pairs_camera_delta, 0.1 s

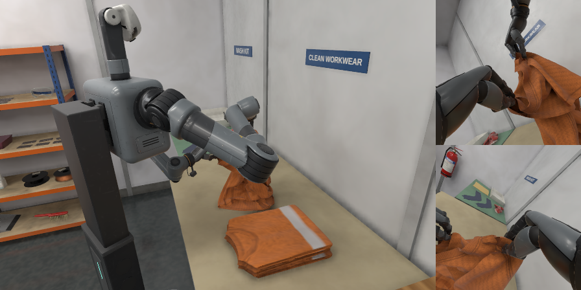R 125 -62 1219, 11 76 64, 2 -64 77, 2, tips 15 33 125, 24 51 125, 6 52 126, -13 49 122. L 1 42 1273, 75 21 63, -32 94 7, 0, tips 17 -38 124, 24 -50 125, 6 -48 125, -13 -47 121. Base. Camera 791, -6 -92 -38

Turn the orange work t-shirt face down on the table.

R: position x=+1 y=-5 z=-5 rotation rx=+3.7 ry=+2.8 rz=+0.5 grip=-2 thumb thumb_x=+4 thumb_y=+23 thumb_z=-8 index index_x=-1 index_y=-12 index_z=-5 middle middle_x=+0 middle_y=-8 middle_z=-4 ring ring_x=+0 ring_y=-2 ring_z=-1 | L: position x=-12 y=-29 z=+4 rotation rx=-1.4 ry=-3.8 rz=+0.2 thumb thumb_x=+2 thumb_y=-21 thumb_z=-8 index index_x=-1 index_y=+13 index_z=-5 middle middle_x=+0 middle_y=+7 middle_z=-4 ring ring_x=+0 ring_y=-1 ring_z=+0 | base forward=+0 left=+0 turn_left=+0.0
